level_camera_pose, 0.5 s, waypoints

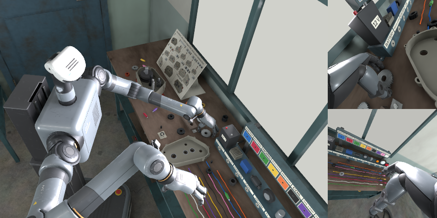R 102 853 400, 0 100 0, 100 0 -9, 96, tips 17 -13 122, 29 106 123, 6 107 125, -18 107 121. L 313 1288 971, 1 100 0, -96 1 28, 63, tips 17 -7 123, 27 -87 125, 6 -86 124, -13 -40 67. Base. Camera 1303, 4 75 66, 100 -5 0
R526713350500600500600500491096t500500500i500500500m500500500r500500500 L578822493501600500404501528063t500500500i500500500m500500500r500500500 B500500500

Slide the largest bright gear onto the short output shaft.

L578823493501600500404501528038t500493500i500510500m500510500
